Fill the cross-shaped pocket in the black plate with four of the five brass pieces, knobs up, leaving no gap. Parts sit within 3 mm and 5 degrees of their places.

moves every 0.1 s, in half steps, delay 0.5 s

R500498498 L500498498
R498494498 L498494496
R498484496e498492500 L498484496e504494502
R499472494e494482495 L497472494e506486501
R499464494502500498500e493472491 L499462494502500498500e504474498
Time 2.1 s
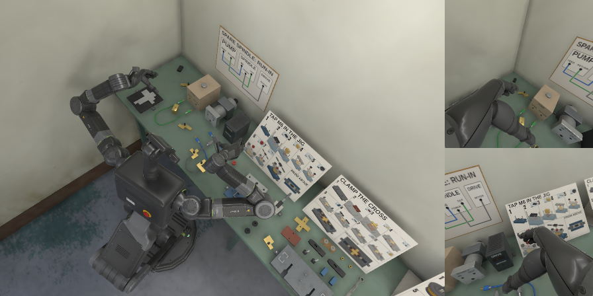C561 R539798426489564576598496517096t515488623i521606624m504606625r487607622l472604602e578803347 L443779496575566509516495401096t515512623i521394624m504394625r487393622l472396602e353799468

R496458496e492468495 L499456494e506468501
R500450498e492462495 L498450498e512462501
R500450498e491460493 L500450498e510460501
R500456498e491462491 L500454498e506460499
R500454498e491458489 L500454498e503458494
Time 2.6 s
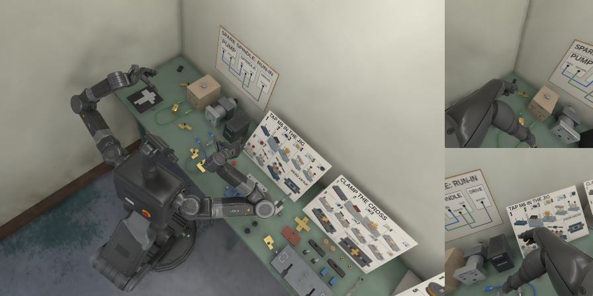C561 R539794425489564576598496517096t515488623i521606624m504606625r487607622l472604602e577801346 L442774495575566509516496401096t515512623i521394624m504394625r487393622l472396602e353798469

R500456498e491456487 L500456498e499458494
R498454498e493458491 L500454500e502458496
R500454498e493458493 L500454500e504458496
R502464500e493464493 L500464498e502464498
R502464500e495466493 L502464500e504466498
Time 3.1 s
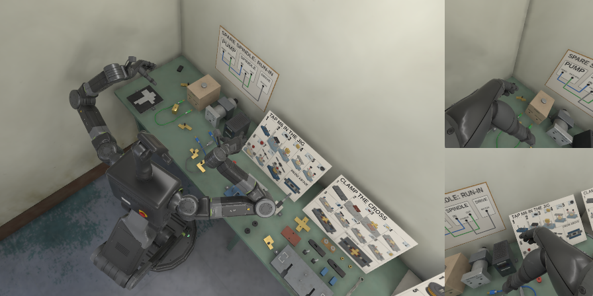C561 R538781425490563577598495517096t515488623i521606624m504606625r487607622l472604602e575790345 L442761495575565509516496401096t515512623i521394624m504394625r487393622l472396602e355788469

R500464500e495466493 L502464500e502466496
R500460500e494462495 L500460500e504464498
R500458498e495460493 L500460498e504462498
R500462498e495462493 L502460500e504462498
R502460500e494460495 L502458500e504460500
